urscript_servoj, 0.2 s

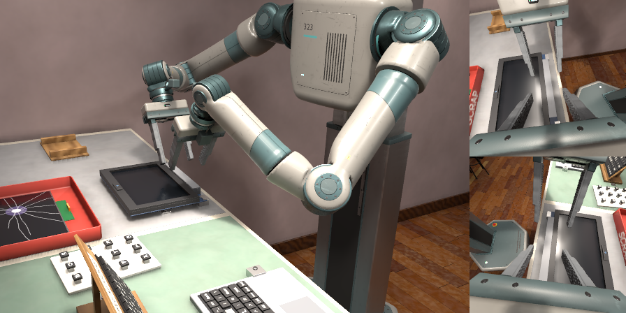R joints 14 60 -22 129 -98 76 -34, 436 -253 60, 10 54 -84, 98 -19 0, 73. L joints 41 3 -52 108 -122 97 -24, 456 -167 79, -11 -54 -84, -98 20 0, 77. Torso joints 725. Base. Camera 1152 838 531, -61 -71 -34, -76 64 3
servoj([0.2441, 1.0489, -0.3845, 2.2561, -1.7169, 1.3212, -0.5868]) # right
rq_move(110) # right
servoj([0.7214, 0.0501, -0.9017, 1.8924, -2.1212, 1.6906, -0.4201]) # left
rq_move(101) # left
set_torso([0.725])
set_base([0.000, 0.000, 0.0000])

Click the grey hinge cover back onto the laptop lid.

servoj([0.2196, 1.1625, -0.2906, 2.2427, -1.5732, 1.3072, -0.6489]) # right
rq_move(80) # right
servoj([0.7859, 0.1320, -0.8490, 1.9455, -2.0023, 1.7246, -0.4015]) # left
rq_move(50) # left
set_base([0.000, 0.000, 0.0001])
